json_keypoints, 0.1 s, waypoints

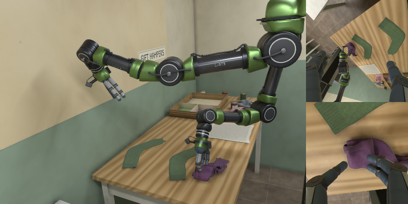R 376 184 850, 0 -3 -100, -3 -100 3, 41, tips 0 -29 145, 12 29 147, -12 28 146. L 717 334 1216, -42 -22 -88, 76 -61 -21, 126, tips 0 75 145, 12 -74 146, -12 -74 146. Base. Camera 38 1169 1500, 49 -82 -29, -87 -48 -8
{"right": {"points": [376.1, 187.6, 969.5, 376.9, 214.8, 848.7, 375.3, 153.9, 850.4], "thumb": [0.0, -29.3, 144.8], "index": [11.5, 29.3, 146.5], "middle": [-11.5, 28.4, 146.3]}, "left": {"points": [767.6, 360.9, 1322.1, 772.9, 289.5, 1201.2, 661.6, 379.0, 1231.7], "thumb": [0.0, 75.4, 145.1], "index": [11.5, -74.4, 146.4], "middle": [-11.5, -73.7, 146.3]}, "base": [0.0, 0.0, 0.000]}

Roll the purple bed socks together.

{"right": {"points": [374.2, 205.5, 965.6, 374.8, 226.5, 844.4, 374.3, 172.6, 847.1], "thumb": [0.0, -24.7, 144.3], "index": [11.5, 24.3, 145.5], "middle": [-11.5, 24.4, 145.3]}, "left": {"points": [767.6, 360.6, 1322.1, 772.9, 289.0, 1201.4, 661.6, 378.6, 1231.7], "thumb": [0.0, 75.0, 145.1], "index": [11.5, -74.3, 146.5]}, "base": [0.5, -0.5, 0.000]}
